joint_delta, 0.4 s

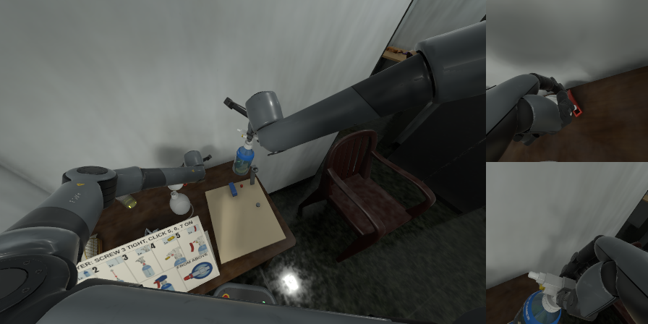R joints 123 45 -120 119 62 -53 144, 581 23 432, 14 31 -94, 90 -43 -1, 11, tips 15 34 123, 25 60 125, 6 63 125, -13 54 121. L joints 52 47 -88 71 45 -69 113, 602 343 88, -16 -1 -99, -49 -87 9, 0, tips 35 -78 94, 29 -110 120, 6 -40 65, -13 -38 60. Torso joints 822. Base. Head 6 49. Camera 127 8 804, 66 7 -75, 10 -100 0

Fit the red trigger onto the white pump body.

R501501501503500499502489t506529488i498481492m500489496r500499499 L508384483275563518382500t501500501i500501500m500499501r500500500 B500500500 E500500
